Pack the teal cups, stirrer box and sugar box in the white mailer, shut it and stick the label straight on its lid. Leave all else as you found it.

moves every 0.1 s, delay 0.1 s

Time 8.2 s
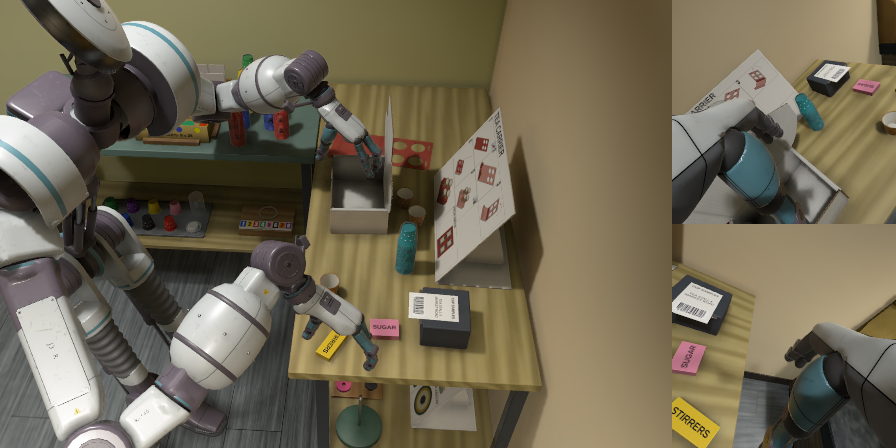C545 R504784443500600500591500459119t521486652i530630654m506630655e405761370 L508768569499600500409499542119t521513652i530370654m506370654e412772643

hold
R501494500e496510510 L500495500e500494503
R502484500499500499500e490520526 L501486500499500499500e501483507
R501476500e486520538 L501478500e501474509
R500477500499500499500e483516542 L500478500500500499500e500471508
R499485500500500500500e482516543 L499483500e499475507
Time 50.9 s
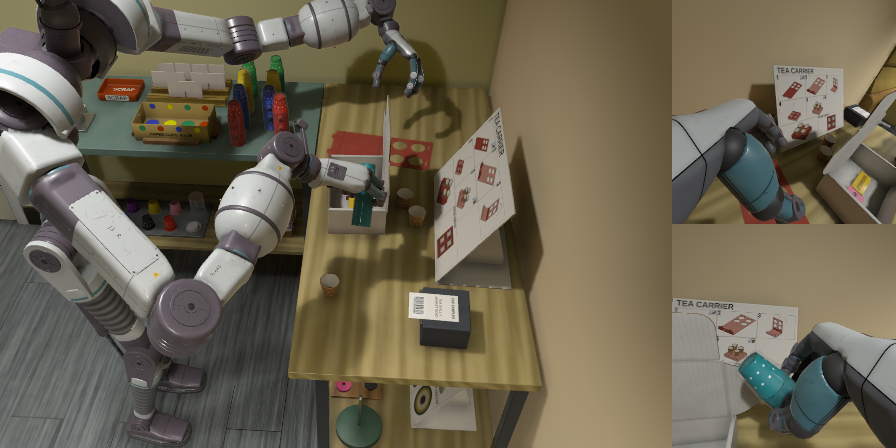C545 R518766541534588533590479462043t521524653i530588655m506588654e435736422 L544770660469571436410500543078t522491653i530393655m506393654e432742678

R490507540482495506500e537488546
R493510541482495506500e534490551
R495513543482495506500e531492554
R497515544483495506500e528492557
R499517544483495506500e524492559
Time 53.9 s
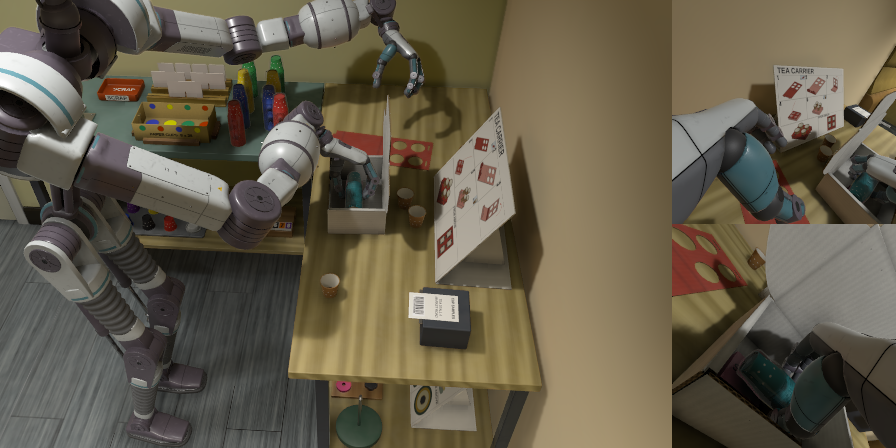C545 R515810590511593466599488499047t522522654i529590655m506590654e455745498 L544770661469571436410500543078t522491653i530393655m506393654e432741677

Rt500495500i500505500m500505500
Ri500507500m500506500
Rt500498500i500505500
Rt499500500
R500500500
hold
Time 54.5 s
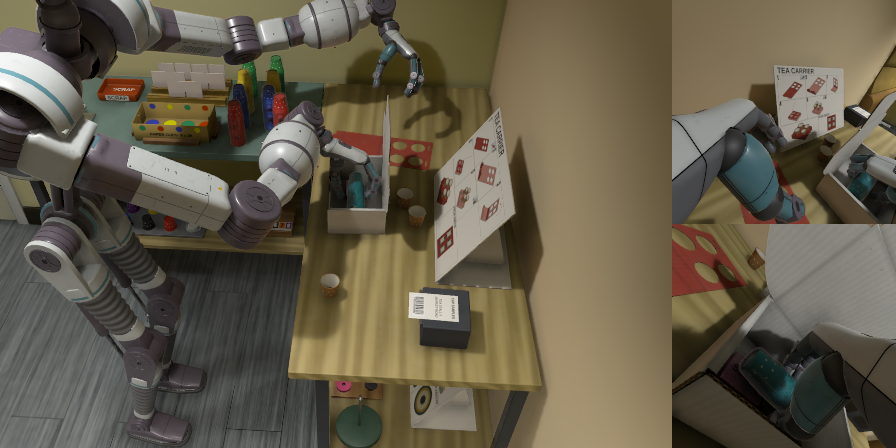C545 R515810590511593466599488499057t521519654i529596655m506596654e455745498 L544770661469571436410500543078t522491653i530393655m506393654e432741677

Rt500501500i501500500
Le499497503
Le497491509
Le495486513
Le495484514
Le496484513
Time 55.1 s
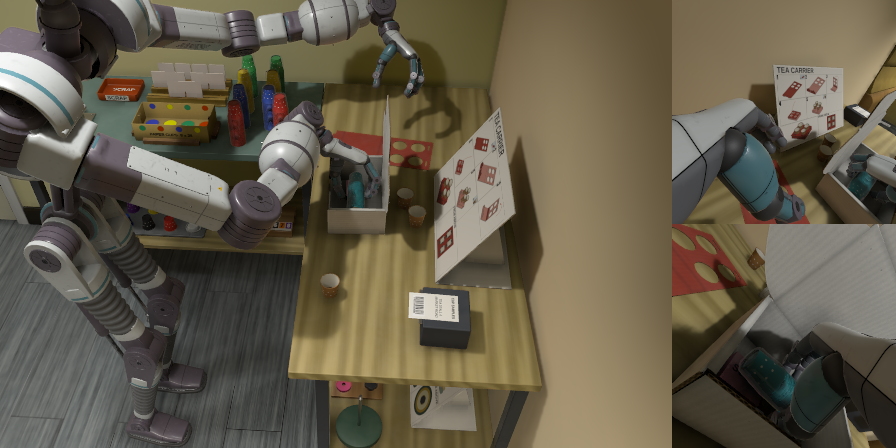C545 R515810590511593466599488499056t521520654i530596655m506596654e455745498 L544771660469571436410500543078t522491653i530393655m506393654e430736682

Le496484512
Le497485512
Le498487509
hold
hold
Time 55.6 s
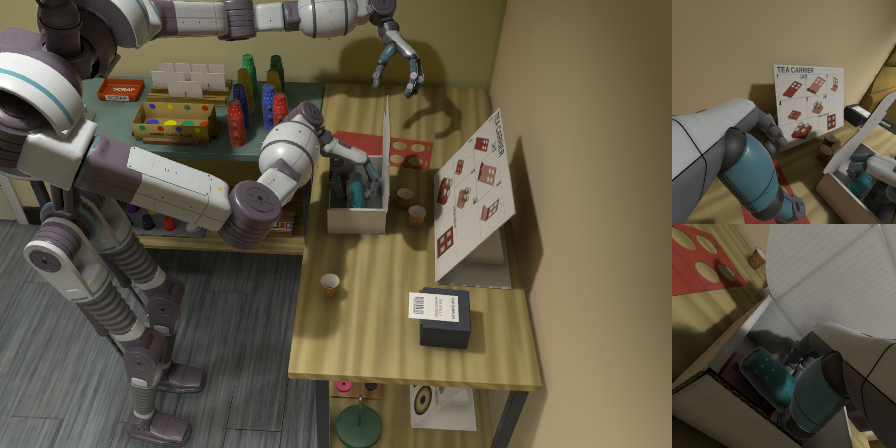C545 R515809590511593466599488499056t521520654i530596655m506596654e455744498 L544770660469571436410500543078t522491653i530393655m506393654e429729687

hold
hold
hold
R500493500 L501500495
R500486500 L502501488
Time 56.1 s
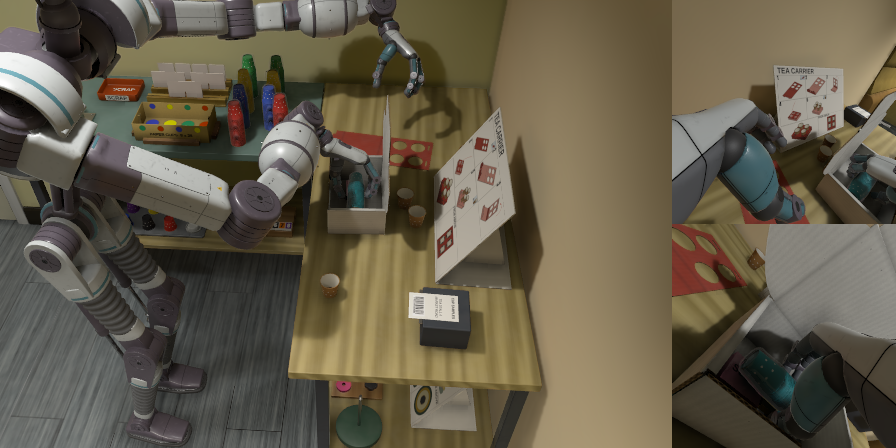C545 R515809590511593466599488499056t521520654i530596655m506596654e455744498 L544771660469571436410500543078t522491653i530393655m506393654e429730687

R501476500 L504503476
R500469499501500500500t500499500i500501500m500501500e508487495 L506504466
R498468498504500499500t500495500i500505500m500505500e507488489 L507504461
R494471495507501499500t500492500i500508500m500508500e504495481 L507504463
R485469489512501498500t500489500i500510500m500510500e500501468 L505503472
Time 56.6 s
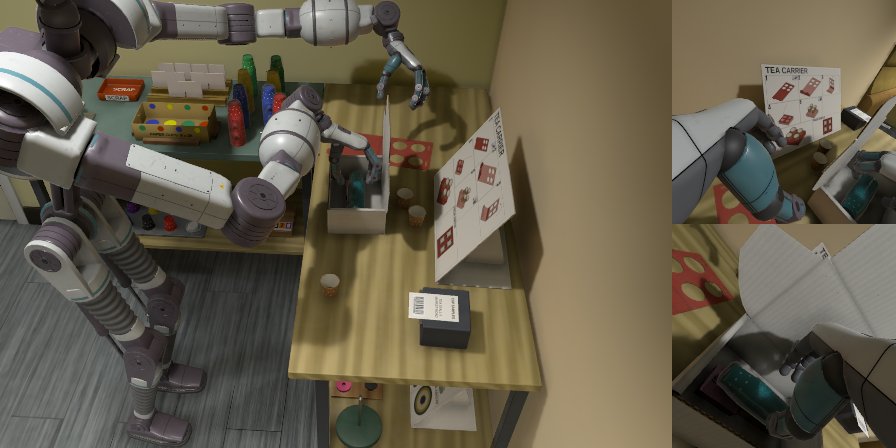C545 R514795590512594469599487498061t521517654i530599655m506599655e458740494 L547772645469571436410500543078t522491653i530393655m506393654e429733685

R477463482516501497500t500490500i500510500m500510500 L502501482
R474459475518501497500 L501498492
R474461471518501498500e487507447
R478464468518502499500e485507447
R483466467518502499500e481507448
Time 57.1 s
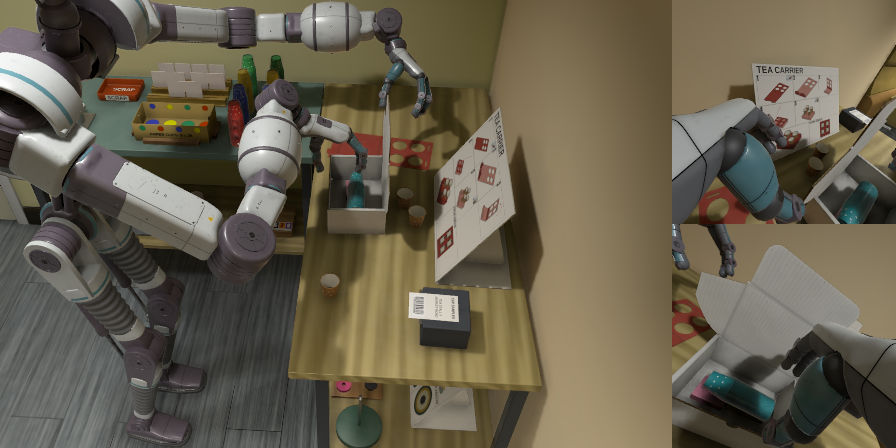C545 R501773578517599503598483491084t521506654i530610655m506610655e453743465 L548773638469571436410500543078t522491653i530393655m506393654e430735683

R488471466519502499500e477509447
R493474465519502500500e474508447
R499479463519502500500e470507448 L500500499
R504483463519502500500e466506450
R510488464519502501500e464506452
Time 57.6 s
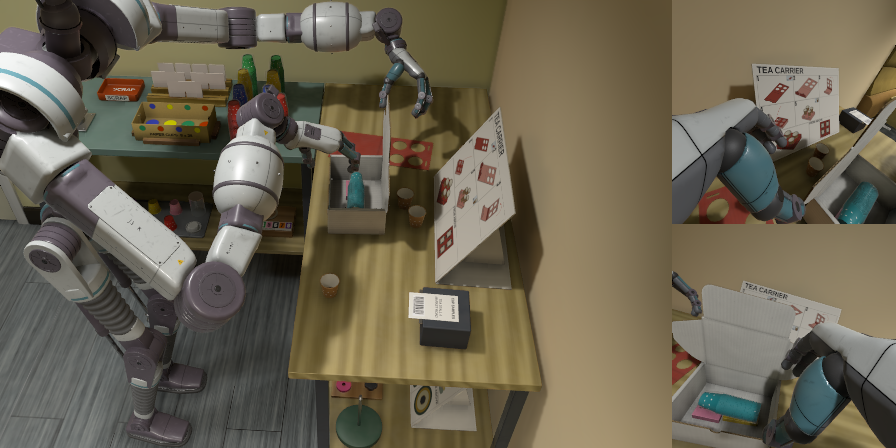C545 R499760560518592536598487482084t521506654i530610655m506610654e439747437 L548773638469571436410500543078t522491653i530393655m506393654e430735683

R514493466519501501500e463506456
R519498468519501501500e463506461
R522501470520501501500e464506467
R524506473520501501500e466506473
R524510476519500501500
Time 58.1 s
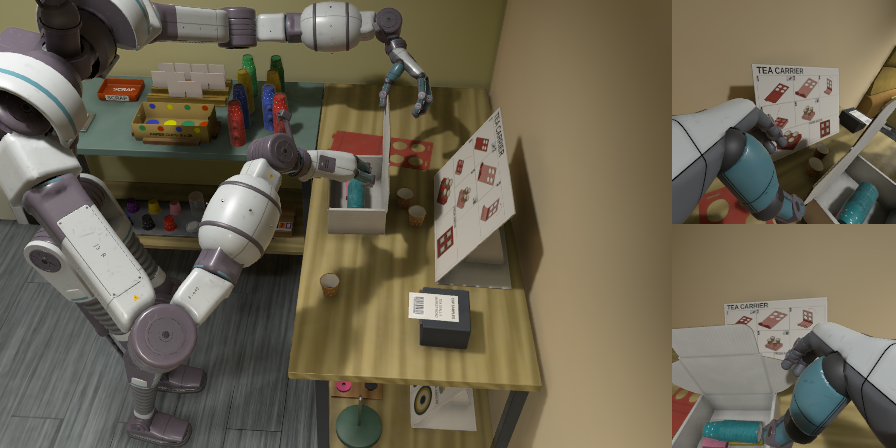C545 R509758545517574565597498478084t521506654i530610655m506610654e420749417 L548773638469571436410500543078t522491653i530393655m506393654e430735683

R524513480519500502500
R524517484519500502500
R521519489518499501500
R517518494516499501500
R512513497512500501500
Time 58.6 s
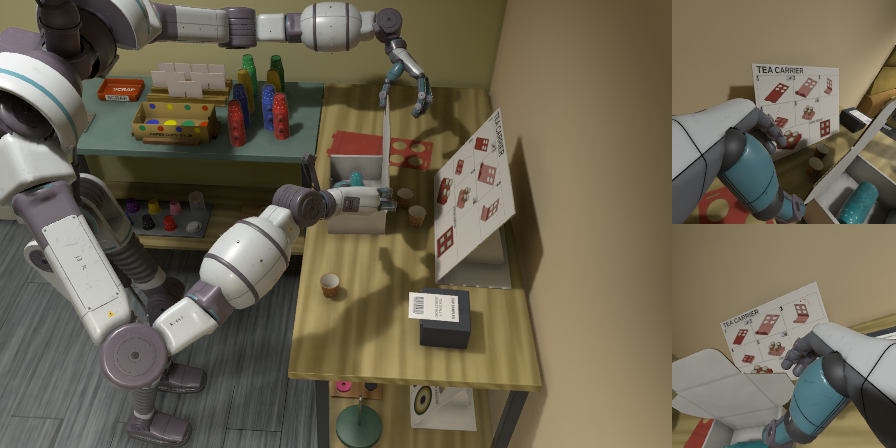C545 R520765539513550586598508481084t521506654i530610655m506610654e410754413 L548773638469571436410500543078t522491653i530393655m506393654e430735683

R507509499507500501500
R503504500503500500500
hold
hold
hold
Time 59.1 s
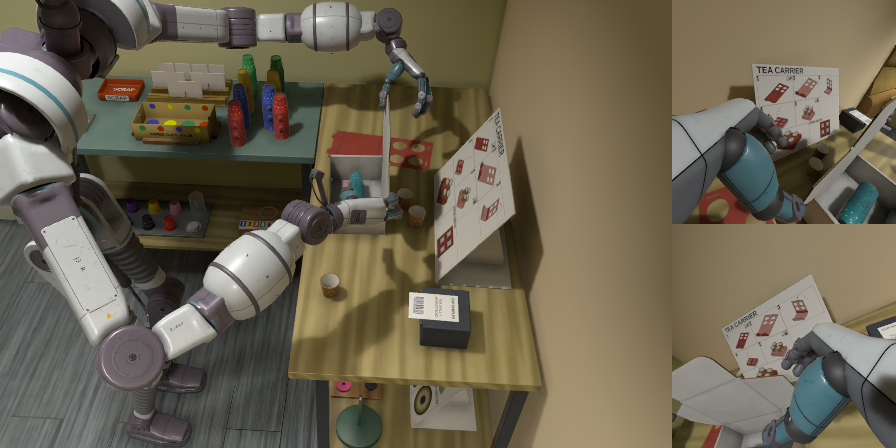C545 R522767539512544589598510481084t521506654i530610655m506610654e409755414 L548773638469571436410500543078t522491653i530393655m506393654e430735683

hold
hold
R500501501
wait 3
R500499503 L500500496
R499499507 L500500492
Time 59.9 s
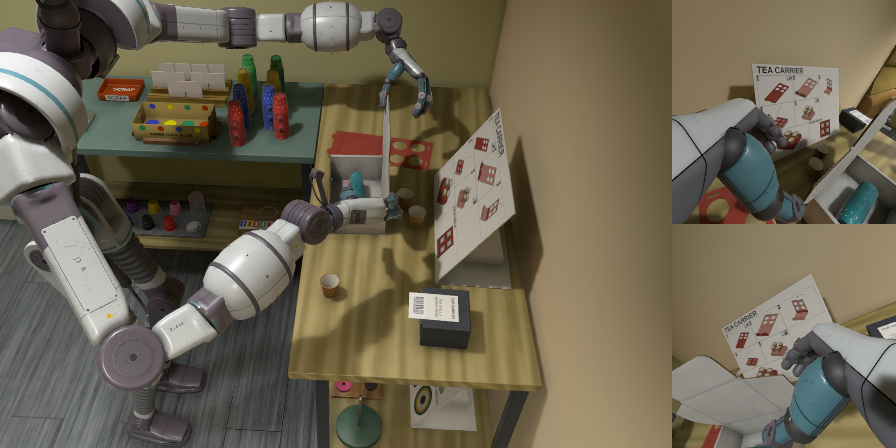C545 R522767539512544589598510481084t521506654i530610655m506610654e409755414 L548773638469571436410500543078t522491653i530393655m506393654e430735683

R499499510 L500500488500501500500
R499499511e504504507 L500500487
R500499510e504503506 L500500489
R500500508e503503505 L500501493
R499501506e502503504 L499500495
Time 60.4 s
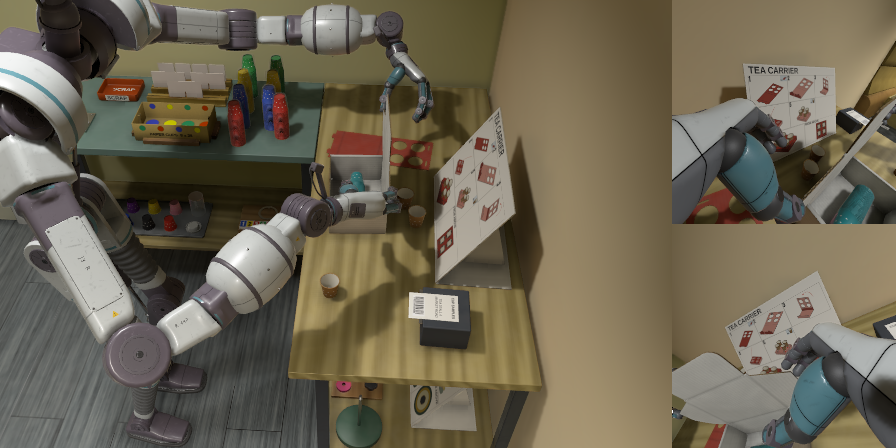C545 R522766544513544589598510481085t521506654i530610655m505611654e411757417 L548773632469571437410500544080t520493653i530393655m506393654e430736682

R497501506e501502503 L498501496t501498500
R495500506m501498501 L496501497
R492500506m501497501 L493501497t504495501
R489501506m501496501 L490502497t505494501
R487501507 L488501496t506493501
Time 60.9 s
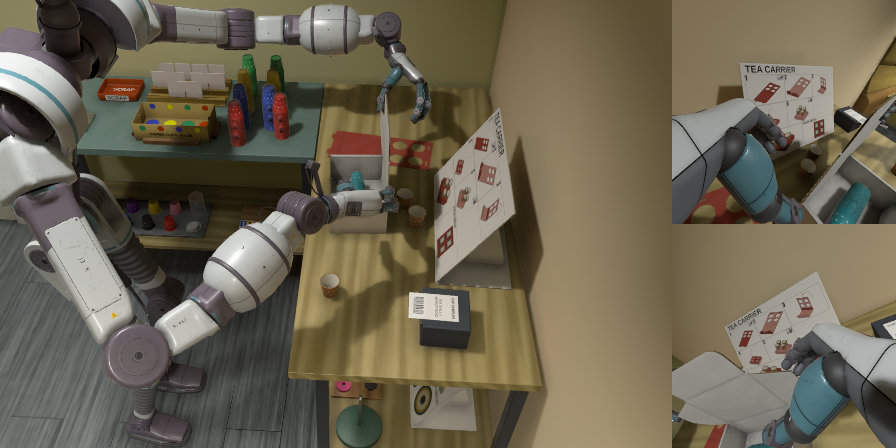C545 R520766544514545588597510479085t521506654i530610655m505613654e410759418 L545773631468571437411500545082t518495653i530393655m506393654e429736683

R486500508m502495501 L486501496t506493501
R486500508 L486501496t507492501e484497512
R485499509 L485501494t506492501
R485499509 L484501492t505494501
R485500508m499502500 L485500491t499501500
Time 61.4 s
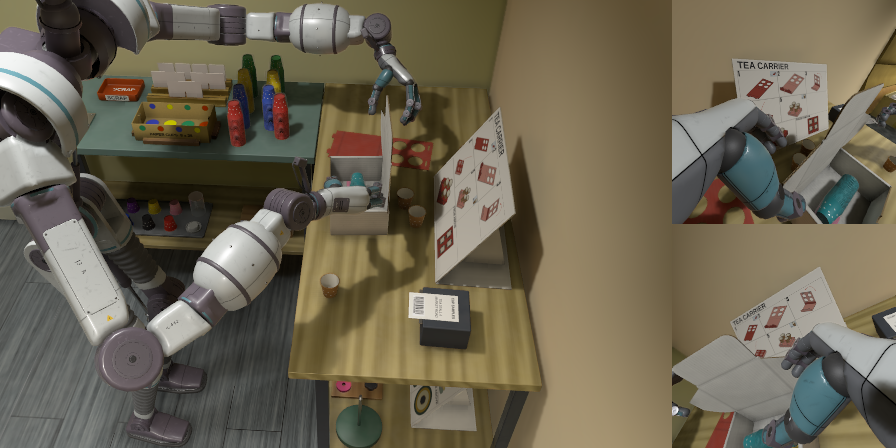C545 R512766548513544589598510481083t521506654i530610655m507608655e405762418 L537773629469571437410500544074t525487654i530393655m506393654e420735690

R486499510 L486499489t497504500
R488499512e498506505 L487500489t497504499
R490500513e500505506 L490501490
R494500508 L494501493
R498500503
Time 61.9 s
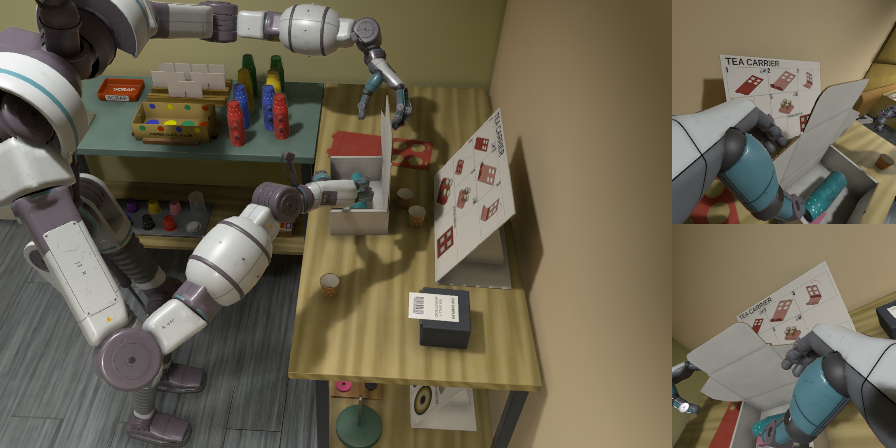C545 R505766554513544589598510481084t521506654i530610655m506610655e404765421 L531773623469571437410500544078t522491653i530393655m506393654e415735692

hold
hold
hold
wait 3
R504500491 L503500507500499500500
R509500481501499499500 L507500514
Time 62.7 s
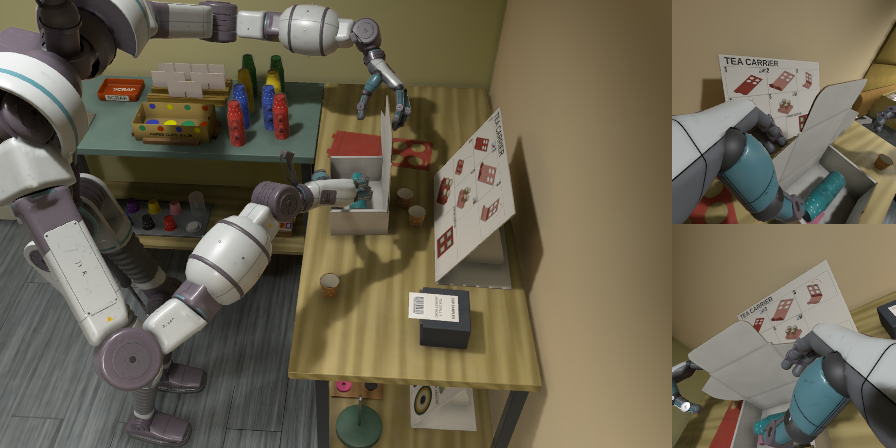C545 R506766553512544589598510481084t521506654i530610655m506610655e404765420 L531773624469571436410500544078t522491653i530393655m506393654e415735692

R514501472501498499500 L510499521500498499500
R517502469500498499500 L512500524500498498500
R518501475 L513500521
R518501485e509484491 L513500515
R519501493e512489497 L516500508
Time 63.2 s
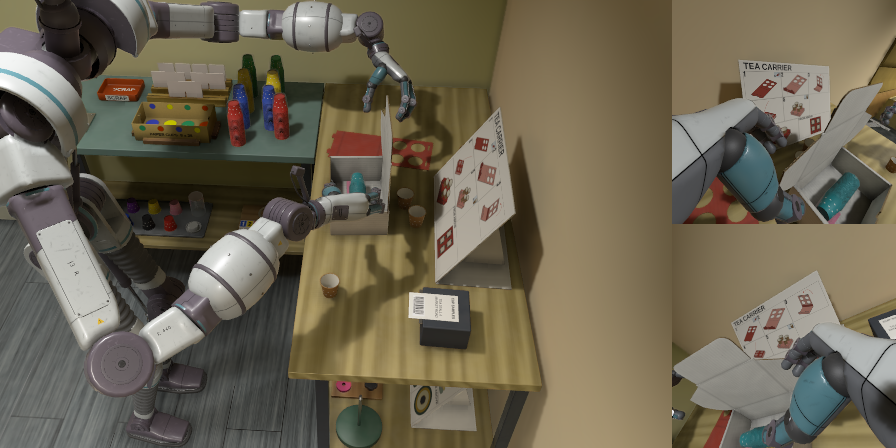C545 R513766541511543589598509484084t521506654i530610655m506610655e404757412 L536773634472571435409502541078t522491653i530393655m506393654e417735691

R519500498 L519500503
R516501500 L517501499
R511500501 L514499498
R505499500 L508498499
hold
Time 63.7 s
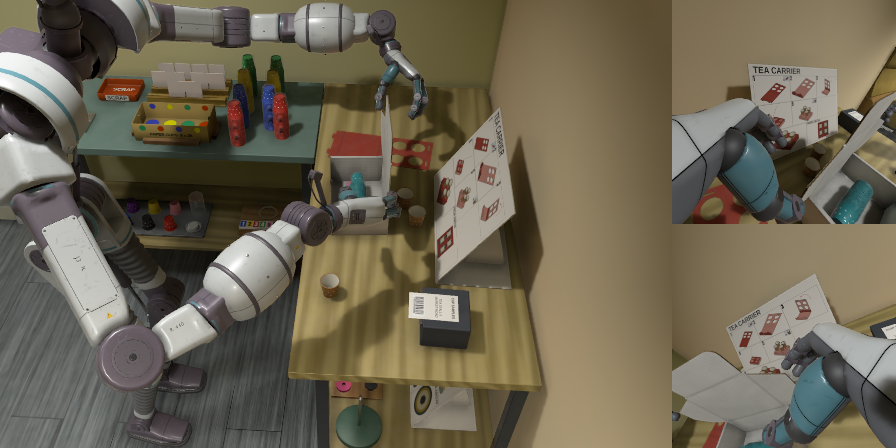C545 R522766539511543590598509484084t521506654i530610655m506610655e410753413 L546773635472571435409502542078t522491653i530393655m506393654e426736685

hold
L499500500
R500501501
R501501504 L501501497
R501500506 L501500494
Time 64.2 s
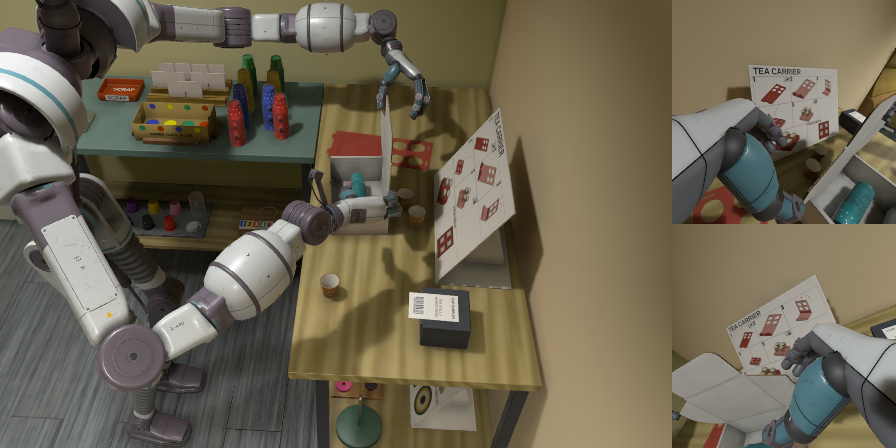C545 R522766540511543589598509484084t521506654i530610655m506610655e410754413 L546773635472571436409502541078t522491653i530393655m506393654e426736685

R500500508 L500500492
R499500508 L499500492
R498500506 L497501493
R498500504 L496500495
R496500504 L495500497
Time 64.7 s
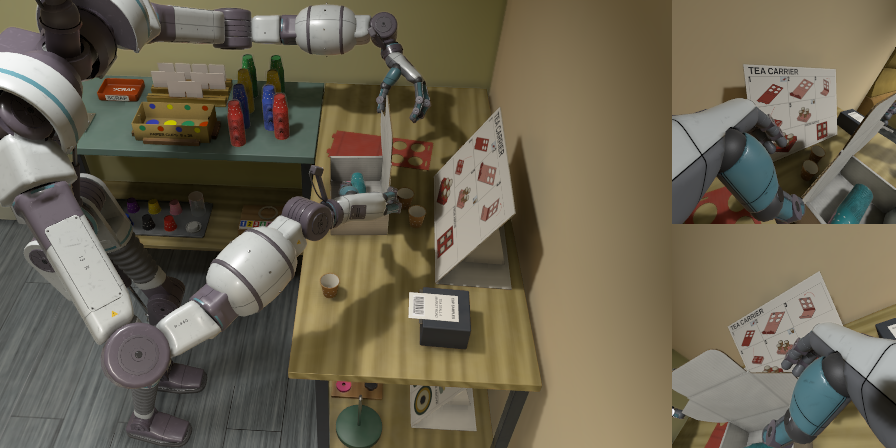C545 R522766543511543589598509483084t521506654i530610655m506610655e411756416 L545773632472571436409502542078t521492653i530393655m506393654e425736685

R494500504 L494501497e494497506
R492500505 L492501496
R491499505 L491501496t502498501
R489499506m501500500 L490501495
R488500507 L489501494
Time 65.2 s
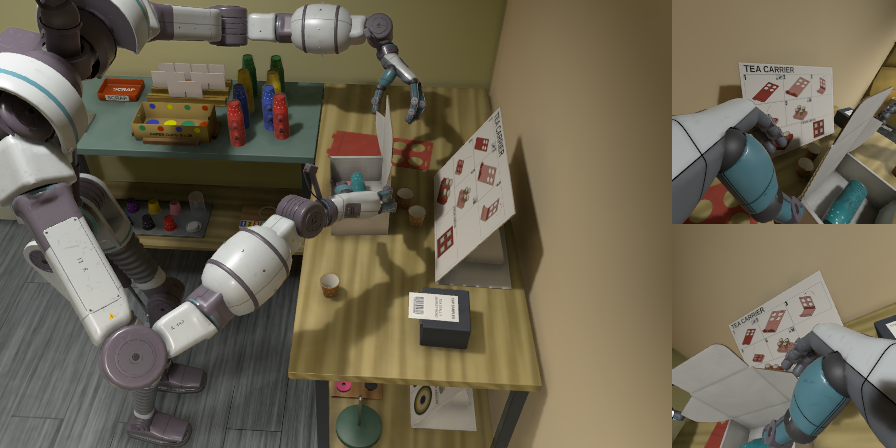C545 R518766544512544589598509483084t521506654i530610655m505611655e408758416 L541773630472571436409501542080t520493653i530393655m506393654e422735689

R487500508 L487501492
R487500509m501499500 L487501491t503496501
R487499512 L487501489t504495501
R487499513e498505504 L488501488
R488499513 L489502487t503495500
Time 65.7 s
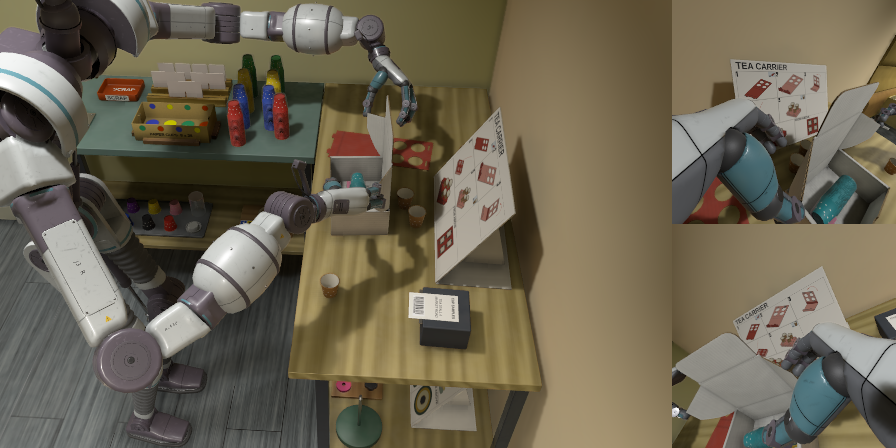C545 R511766548512544589598509483085t521506654i530610655m506611654e405762418 L534773626472571436409501542080t521493654i530393655m506393654e416735692

R490499512 L491501488t502495500
R495500508m500498500 L495501492
hold
Lt501497500
hold
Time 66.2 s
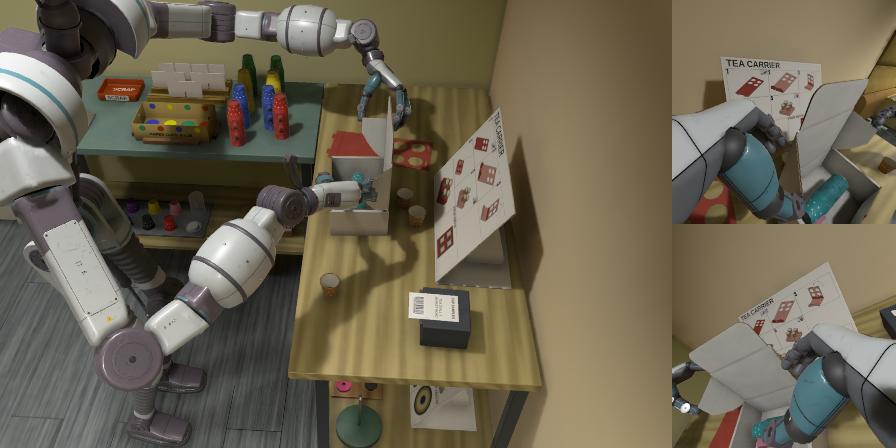C545 R508766552512543589598509483084t521506654i530610655m506610654e405764419 L531773623472571436409501542077t522491654i530393655m506393654e414735693

R499500501 L500500498
R498500505500500500500 L499500493500500500500
R497499510500501501500 L498500488500501500500t500498500
R496499516 L498500484500501501500t500498499
R496500519 L498500480t500499499
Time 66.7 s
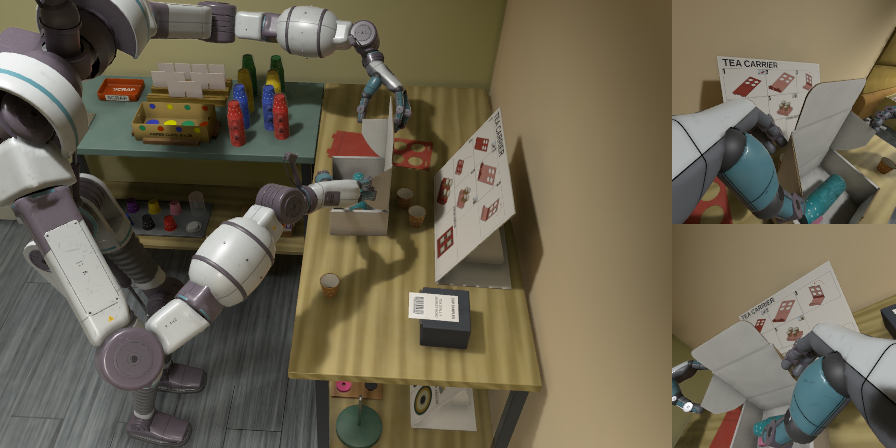C545 R507766555512544589598509482084t521506654i530610655m506610654e405766423 L531773619471571436410501543077t522490653i530393655m506393654e414735692

R497500520 L499501478
R498500519499500500500 L498501479t500498500
R499501514496500501500e512500510 L498500486
R499501508492499501500m501501501 L498500494500500499500
R498503504489499501500 L497501499500500498500t501498501
